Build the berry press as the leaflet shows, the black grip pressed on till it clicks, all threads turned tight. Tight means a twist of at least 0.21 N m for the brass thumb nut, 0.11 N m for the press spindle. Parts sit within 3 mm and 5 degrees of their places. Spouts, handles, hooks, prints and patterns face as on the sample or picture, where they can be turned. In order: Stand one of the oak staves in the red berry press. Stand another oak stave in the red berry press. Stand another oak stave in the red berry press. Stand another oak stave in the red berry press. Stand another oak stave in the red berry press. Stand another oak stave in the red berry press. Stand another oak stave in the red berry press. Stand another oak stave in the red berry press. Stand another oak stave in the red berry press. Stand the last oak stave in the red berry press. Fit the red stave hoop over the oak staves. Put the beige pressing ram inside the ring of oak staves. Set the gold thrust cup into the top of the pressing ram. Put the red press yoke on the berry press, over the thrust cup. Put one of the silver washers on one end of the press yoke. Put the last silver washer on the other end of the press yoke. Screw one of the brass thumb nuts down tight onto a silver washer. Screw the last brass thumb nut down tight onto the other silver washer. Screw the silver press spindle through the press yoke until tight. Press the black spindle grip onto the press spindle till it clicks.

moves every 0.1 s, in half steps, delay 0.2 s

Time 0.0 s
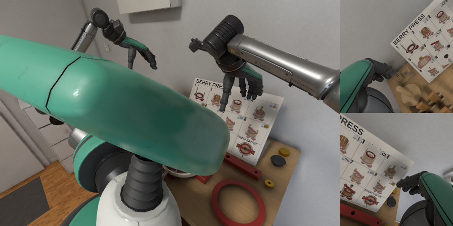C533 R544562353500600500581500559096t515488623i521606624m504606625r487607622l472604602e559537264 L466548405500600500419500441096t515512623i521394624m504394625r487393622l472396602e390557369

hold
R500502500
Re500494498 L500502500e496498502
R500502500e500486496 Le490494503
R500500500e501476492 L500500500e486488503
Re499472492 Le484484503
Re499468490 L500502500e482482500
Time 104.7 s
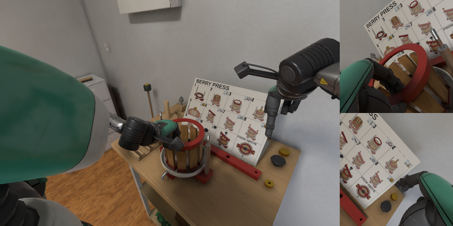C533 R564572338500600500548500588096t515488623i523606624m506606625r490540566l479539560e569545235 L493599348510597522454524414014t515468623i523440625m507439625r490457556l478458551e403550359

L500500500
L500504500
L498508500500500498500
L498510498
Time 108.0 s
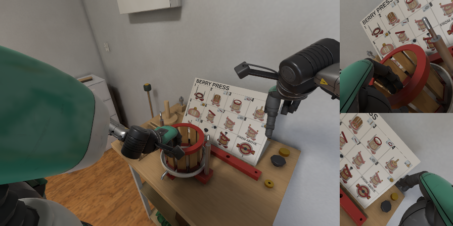C533 R564572338500600500548500588096t515488623i523606624m506606625r490540566l479539560e569545235 L493605347510597522454524414029t515475625i523431626m506431625r490459563l478460556e404553360

Lr500500502
Lt500501500l500500501
Lr500501501
hold
L498498500
L498482500
L500464504t500501500i500498500m500499500
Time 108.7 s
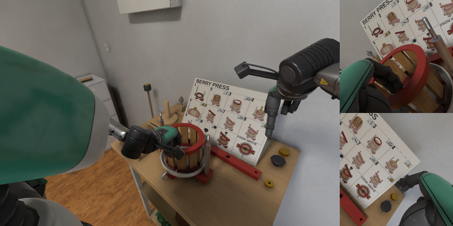C533 R564572338500600500548500588096t515488623i523606624m506606625r490540566l479539560e569545235 L493605347510597522454524414030t515476625i523431626m506431625r490460566l478461559e403553360

L498456522t500507500i500493500m500493500e482478496
L498456546e470476495
L497462574500498500500
L498470594500496500500
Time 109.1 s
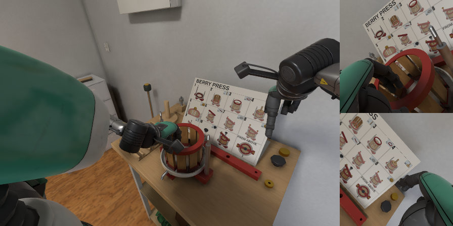C533 R565572338500600500548500588096t515488623i523606624m506606625r490540566l479539560e569545235 L493599350510597522454524414038t515480625i523427626m506427626r490460566l478461559e400549359

L496478606500496500500
L498484610500494500500e474502498
L498488610502492498500
L500492608502492498500
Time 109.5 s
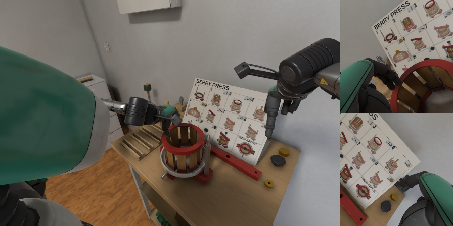C533 R564572338500600500548500588096t515488623i523606624m506606625r490540566l479539560e569545235 L492593369509597522456524413044t515483625i523424626m506424626r490460566l478461559e393550359

L500500608502492500500
L502504611502492500500e510508503
L500510610502492498500e512508503
L494514608502490498500e514510503
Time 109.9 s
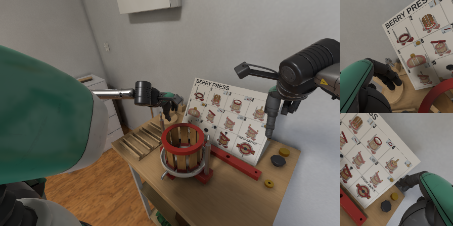C533 R564572338500600500548500588096t515488623i523606624m506606625r490540566l479539560e569545235 L492592392508597523461524411044t515483625i523424626m506424626r490460566l478461559e393551359

L486516607502490500500e516514503
L482520605502492500500e518516504
L480522605502492498500e520518504
L479524604502492498500e526516504
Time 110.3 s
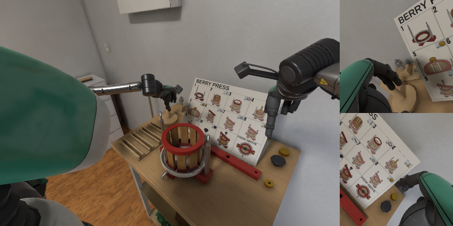C533 R564572338500600500548500588096t515488623i523606624m506606625r490540566l479539560e569545235 L491595414506597524467525409044t515483625i523424626m506424626r490460566l478461559e396554360

L477524604502492498500e528516503
L477524600502492500500
L478522590
L483522575
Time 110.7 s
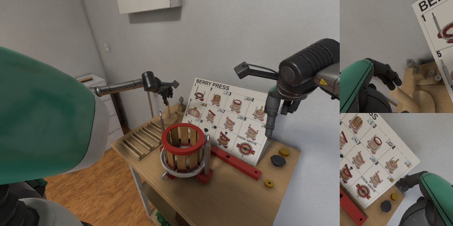C533 R564572338500600500548500588096t515488623i523606624m506606625r490540566l479539560e569545235 L486599436506597525472525407044t515483625i523424626m506424626r490460566l478461559e401557360

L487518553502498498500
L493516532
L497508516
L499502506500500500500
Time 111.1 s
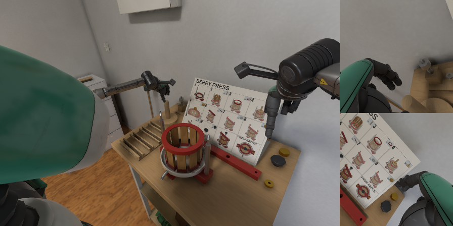C533 R564572338500600500548500588096t515488623i523606624m506606625r490540566l479539560e569545235 L482603450505597526474526407044t515483625i523424626m506424626r490460566l478461559e407560360

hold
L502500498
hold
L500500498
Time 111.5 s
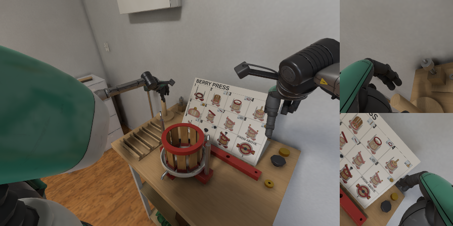C533 R564572338500600500548500588096t515488623i523606624m506606625r490540566l479539560e569545235 L482603451505597526474526407044t515483625i523424626m506424626r490460566l478461559e408561360

L498494504
L491482513
L484476525502500500500
L477484534
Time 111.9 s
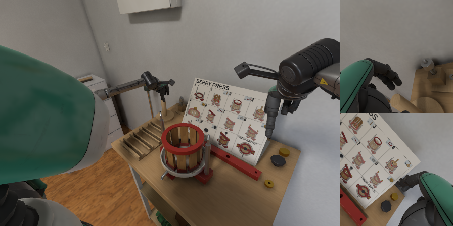C533 R564572338500600500548500588096t515488623i523606624m506606625r490540566l479539560e569545235 L481601453505597526474526407044t515483625i523424626m506424626r490460566l478461559e409561360

L475498534
L482512524
L493514511
hold
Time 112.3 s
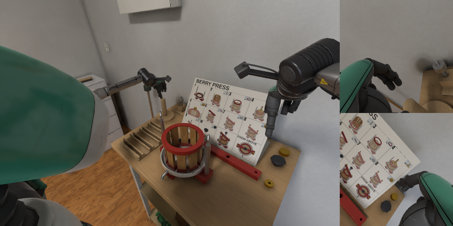C533 R564572338500600500548500588096t515488623i523606624m506606625r490540566l479539560e569545235 L477601458505596526474527407044t515483625i523424626m506424626r490460566l478461559e411561360

L500500500
hold
hold
hold
L500512500
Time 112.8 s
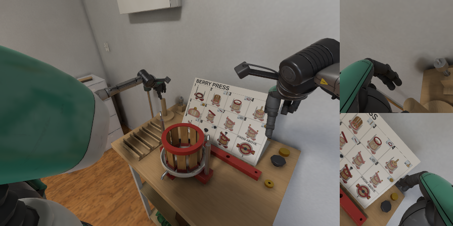C533 R564572338500600500548500588096t515488623i523606624m506606625r490540566l479539560e569545235 L477602459505596527474527407044t515483625i523424626m506424626r490460566l478461559e411562360

L500528500502500500500
L500542500
L500544500t500495500i500504500m500503500
L500536500t500493500i500506500m500505500
L500526498i500506500m500505500e502504500
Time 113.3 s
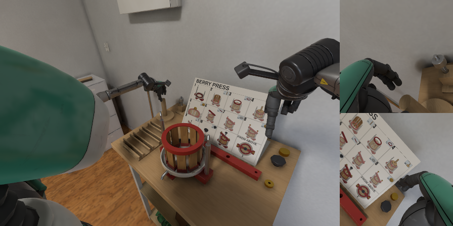C533 R564572338500600500548500588096t515488623i523606624m506606625r490540566l479539560e569545235 L477609459505596527474528408042t515482625i523425626m506424626r490460566l478461559e412565360

Lt500495500i500506500m500505500
Lt500495500i500506500m500505500
L498500500t500500499i500506500m500506500
L498500500t500501500i500502500m500506500
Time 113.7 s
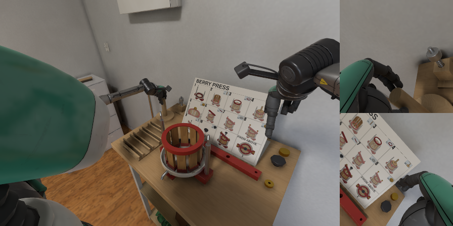C533 R564572338500600500548500588096t515488623i523606624m506606625r490540566l479539560e569545235 L477613459505596527474528408028t515475625i523433626m506431626r490460566l478461559e412566360

Lm500503500
Lt501487497i500506498m500503498r500500499
Lt502476493i499511496m500507496r500500497l501499498
Lt503469489i498515495m499512494
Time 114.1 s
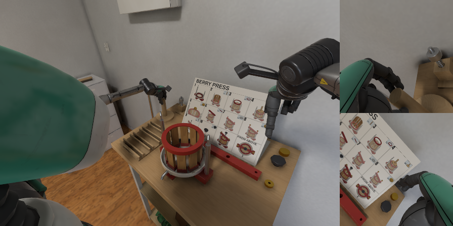C533 R564572338500600500548500588096t515488623i523606624m506606625r490540566l479539560e569545235 L477613459505596527474528408025t515475624i524435626m506435625r490460566l478461559e412566360

Lt503471490r500500497l501499497
Lr500500497
Lt504473491i498515495r500500497l500500498
Lt503480495i498512497m500508497r500500497l500500498
L500496500t503481495l500500498
